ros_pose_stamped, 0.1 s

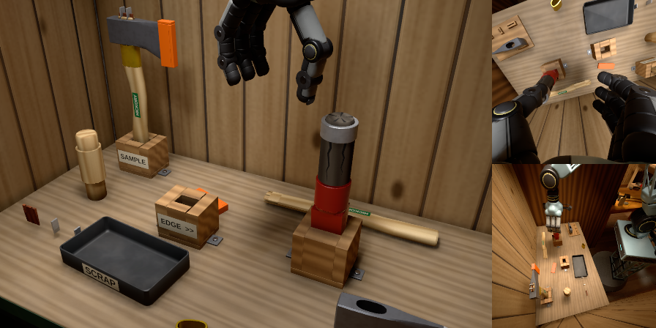R 653 89 327, 0 3 -100, 0 100 3, 89, tips 0 -61 176, 30 51 178, 0 51 178, -30 51 178. Camera 174 -350 548, 60 63 -49, 72 -69 0
pose: {position: {x: 0.6529, y: 0.0889, z: 0.3266}, orientation: {x: 0.002, y: 1.000, z: 0.017, w: 0.001}}
gripper: {position: 0.0887}
thumb: {thumb_x: 0.0000, thumb_y: -0.0615, thumb_z: 0.1757}
index: {index_x: 0.0303, index_y: 0.0505, index_z: 0.1780}
middle: {middle_x: 0.0000, middle_y: 0.0505, middle_z: 0.1780}
ring: {ring_x: -0.0303, ring_y: 0.0505, ring_z: 0.1780}

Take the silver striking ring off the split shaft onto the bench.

pose: {position: {x: 0.6769, y: 0.0418, z: 0.3268}, orientation: {x: 0.002, y: 1.000, z: 0.021, w: 0.002}}
gripper: {position: 0.0748}
thumb: {thumb_x: 0.0000, thumb_y: -0.0504, thumb_z: 0.1757}
index: {index_x: 0.0303, index_y: 0.0471, index_z: 0.1779}
middle: {middle_x: 0.0000, middle_y: 0.0471, middle_z: 0.1779}
ring: {ring_x: -0.0303, ring_y: 0.0471, ring_z: 0.1779}
